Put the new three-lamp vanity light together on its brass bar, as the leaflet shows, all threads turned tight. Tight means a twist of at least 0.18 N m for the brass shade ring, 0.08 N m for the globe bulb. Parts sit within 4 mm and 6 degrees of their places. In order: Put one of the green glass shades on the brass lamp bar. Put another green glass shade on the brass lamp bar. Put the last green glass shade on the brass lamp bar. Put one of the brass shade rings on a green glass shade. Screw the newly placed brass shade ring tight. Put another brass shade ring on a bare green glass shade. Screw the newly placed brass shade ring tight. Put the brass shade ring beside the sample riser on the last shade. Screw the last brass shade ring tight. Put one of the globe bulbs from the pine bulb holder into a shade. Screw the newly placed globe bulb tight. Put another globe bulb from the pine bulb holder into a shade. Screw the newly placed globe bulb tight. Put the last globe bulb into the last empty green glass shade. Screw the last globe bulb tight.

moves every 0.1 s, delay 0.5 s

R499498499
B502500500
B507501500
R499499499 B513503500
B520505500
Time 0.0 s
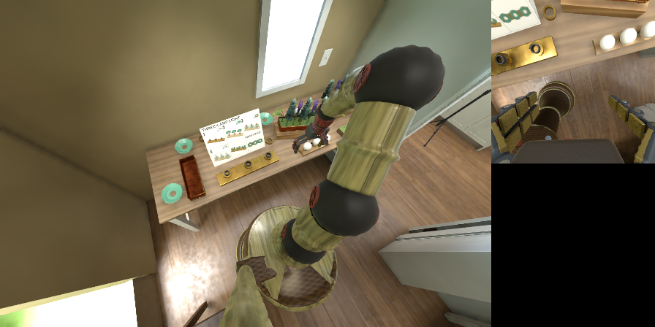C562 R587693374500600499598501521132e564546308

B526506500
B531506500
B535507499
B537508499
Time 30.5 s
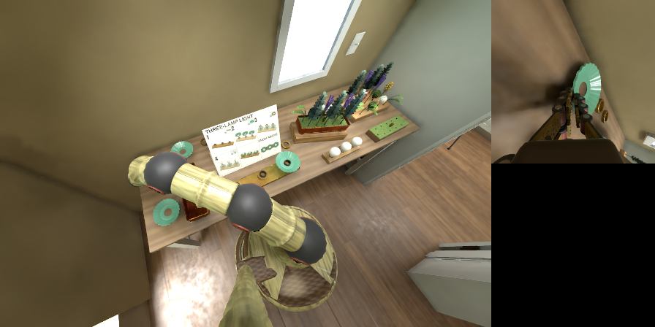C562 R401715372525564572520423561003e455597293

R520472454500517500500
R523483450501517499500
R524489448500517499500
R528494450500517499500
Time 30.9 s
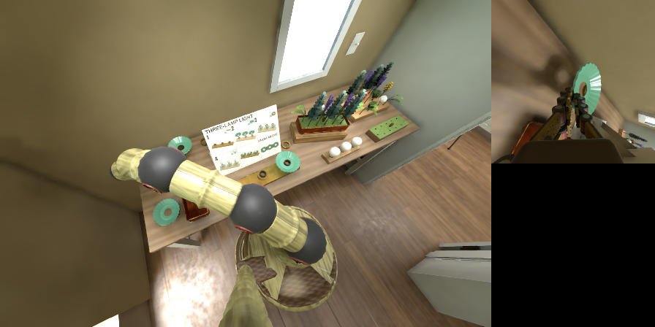C562 R402696368536565567531424557003e457588290

R533495453500517499500
R541496459500517499500
R546495466499518500500
R552495475499518500500
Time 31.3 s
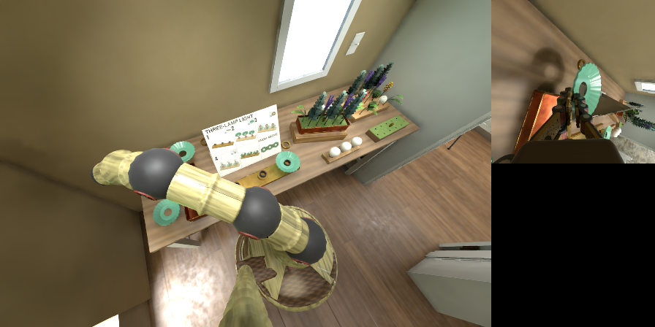C562 R410684350551565557544424548003e459580284

R555495484500517499500e514484508
R557496493500517499500e515485512
R556497499500517499500e517487516
R557499501500517499500
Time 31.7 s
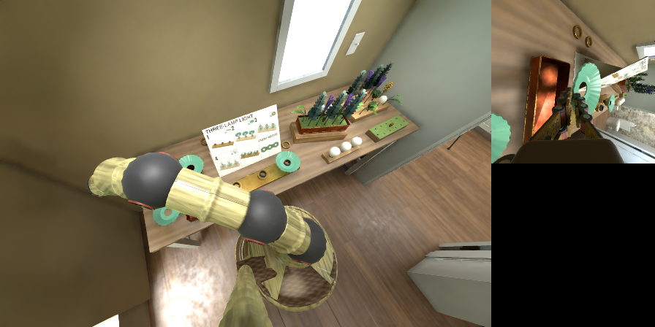C562 R423682331563564543553423536003e462575279

R555500502500516499500
R549503502500515499500
R541507502500513499500
R530512502500508499500
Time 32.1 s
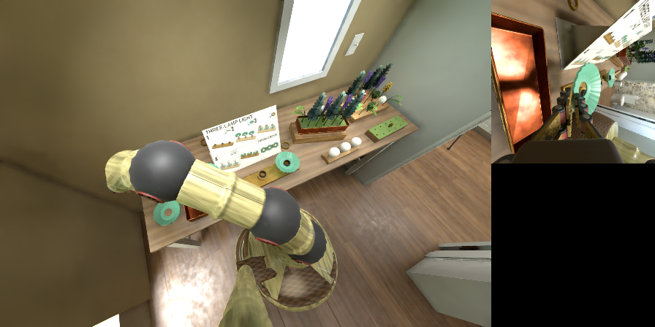C562 R444682324571565527561424522003e470567281

R519514501500504500500
R509508499
hold
R501498499
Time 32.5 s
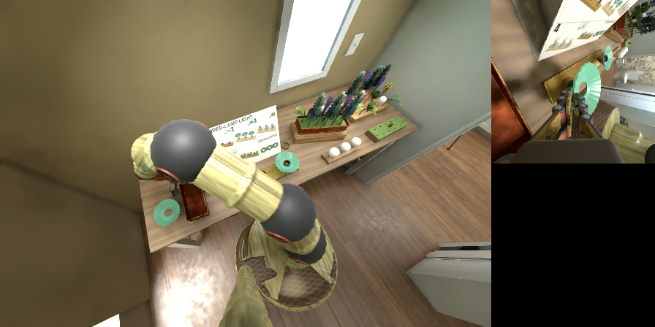C562 R466683324576565509564424508003e479561287

hold
R502498500500501499500
hold
R501503499501500499500
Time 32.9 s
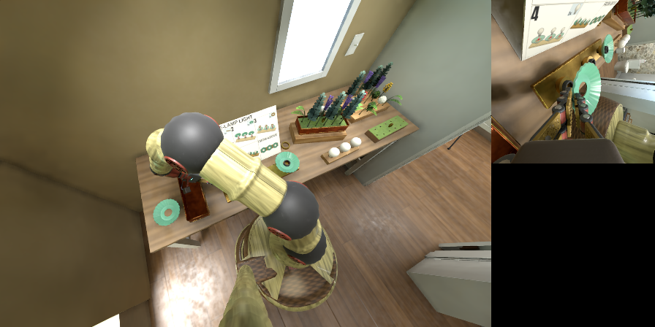C562 R475689325576565503564424503003e481562291

R501510499
R501516498502499498500
R501518498
R501518499
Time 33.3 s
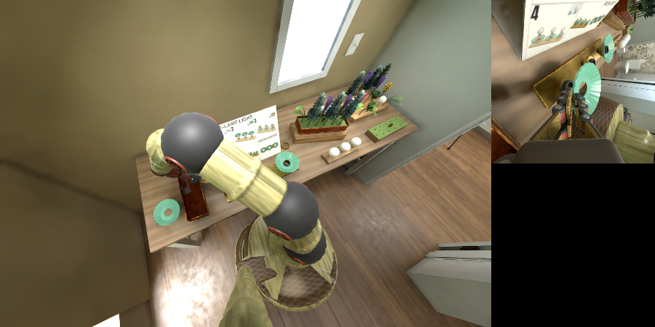C562 R475689325576564503564423502003e481563291

R502515499
R502511499
R501509499
R501507499
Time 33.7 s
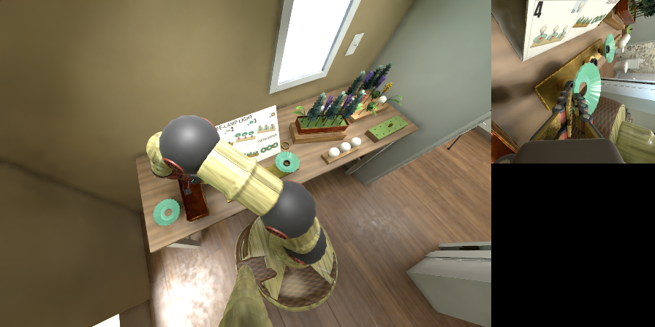C562 R474693325577563504563422501003e478566292

R501505500
R501502500
R501500499
hold
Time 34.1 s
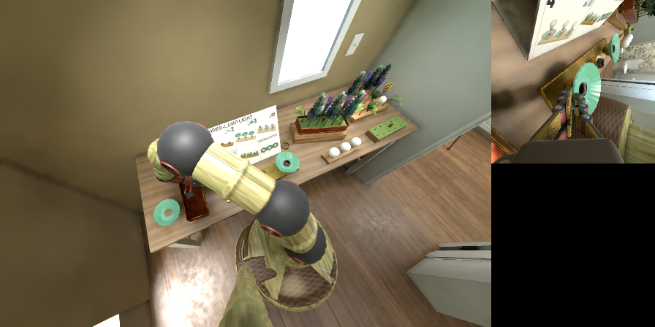C562 R475700324578563504563422501003e475570293

R501498499500500499500
hold
hold
R501498499501500500512
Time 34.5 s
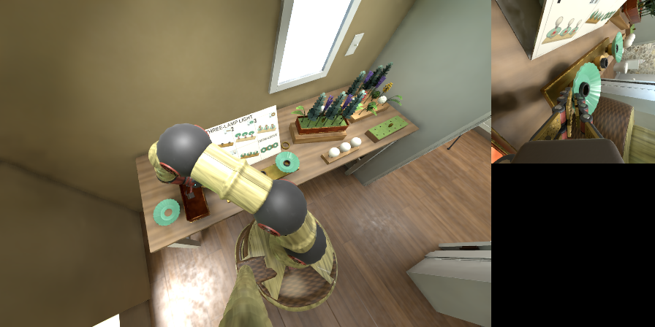C562 R475703325578563504563422501003e474573294

hold
R502498499500500500500
hold
hold
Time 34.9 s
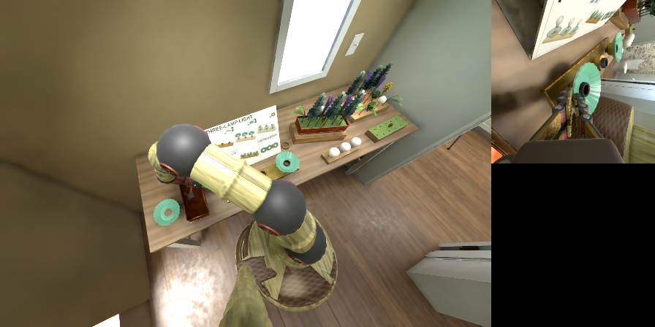C562 R475703325578562504562422501003e473573294

hold
hold
hold
R496493499
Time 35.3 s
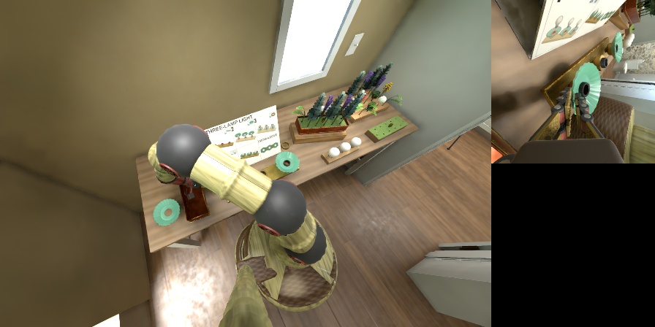C562 R475703325578562504562422501009e473573294

R487483498500501500500
R482471497500506500500
R483462496500513500500
R482460495500518501497
R477463492499519501500
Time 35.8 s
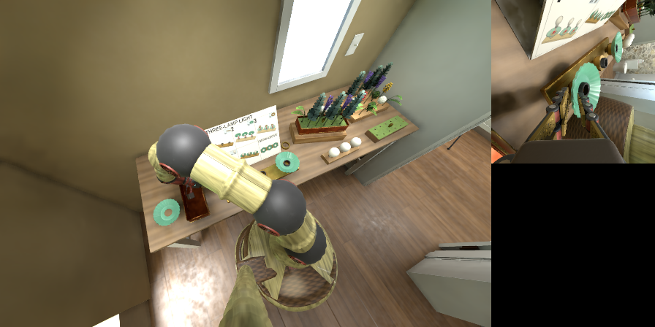C562 R475703325578562504562422501018e473573294

R469472488499519500500
R462482485500519500500
R459493483500520500500
R458500484499520500500
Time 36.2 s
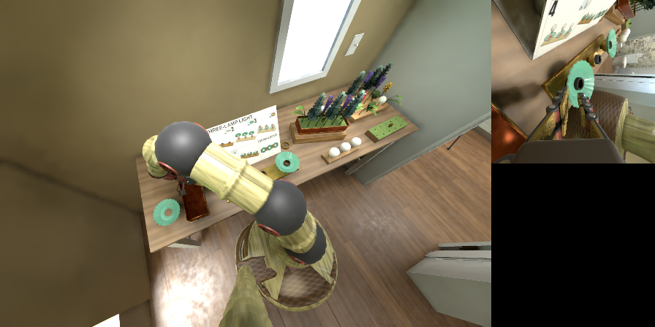C562 R468693324578562498562422495018e475569294

R458505487499519500500
R458506490499519501500
R457505494500520501500
R456505499500520501500
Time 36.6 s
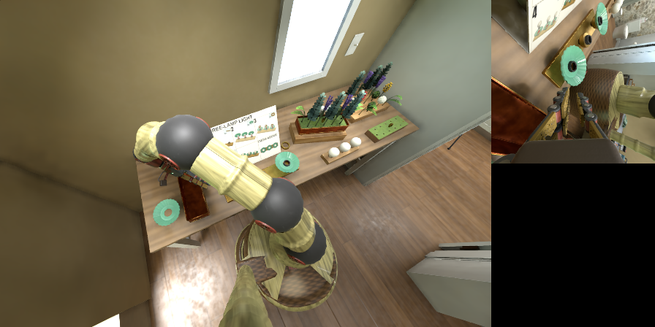C562 R455681319574563477560423479015e474569296

R456506503500520501500
R457507507500520501500
R458509510500520501500
R460512511500519501500
